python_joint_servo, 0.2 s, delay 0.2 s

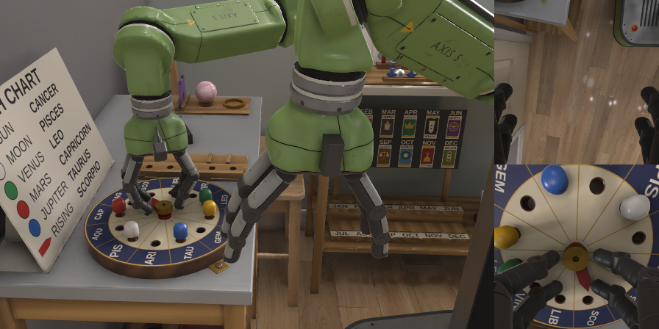R joints -22 45 0 43 146 108 160, 608 15 46, 0 0 -100, 99 14 0, 33, tips 18 -24 147, 18 25 147, -18 24 146, -18 -24 146. L joints 20 -22 72 66 120 153 97, 453 312 172, 5 -6 -100, -100 2 -6, 126, tips 18 74 147, 18 -74 147, -18 -74 147, -18 74 147. Torso joints 747. Camera 563 709 474, -12 -87 -47, -99 13 0
right.servo_j([-0.384, 0.787, 0.004, 0.754, 2.540, 1.877, 2.784])
right.gripper.move(0.033)
right.move_thumb(0.018, -0.024, 0.147)
right.move_index(0.018, 0.025, 0.147)
right.move_middle(-0.018, 0.024, 0.146)
right.move_ring(-0.018, -0.024, 0.146)
left.servo_j([0.348, -0.383, 1.265, 1.154, 2.103, 2.672, 1.686])
left.gripper.move(0.126)
left.move_thumb(0.018, 0.074, 0.147)
left.move_index(0.018, -0.074, 0.147)
left.move_middle(-0.018, -0.074, 0.147)
left.move_ring(-0.018, 0.074, 0.147)
torso.move(0.747)

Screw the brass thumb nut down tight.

right.servo_j([-0.390, 0.897, -0.022, 0.583, 2.597, 1.758, 1.946])
right.gripper.move(0.034)
right.move_ring(-0.018, -0.023, 0.146)
